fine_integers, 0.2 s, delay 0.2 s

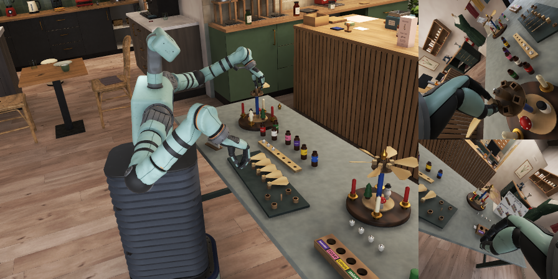R 320 -545 311, 0 0 -100, 100 -8 0, 0, tips 12 36 104, 18 44 105, 3 41 105. L 567 421 202, 5 1 -100, -69 72 -3, 2, tips 13 -30 105, 13 -51 105, 6 -38 53. Base. Camera 207 -1564 928, 3 89 -45, 99 -8 -10
32030,-54490,31120,-23101,-21242,-54,0,1249,3626,10410,1790,4426,10499,321,4122,10517,56700,42090,20216,-11543,28638,-188,196,1296,-3005,10452,1310,-5137,10500,558,-3785,5292,0,0,0

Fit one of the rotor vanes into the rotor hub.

32030,-54491,31119,-23093,-21235,-74,0,1271,3995,10280,1761,4190,10410,339,3997,10447,56703,42095,20216,-11542,28638,-196,677,1283,-2595,10456,1297,-5530,10519,557,-3787,5282,-1,-11,2
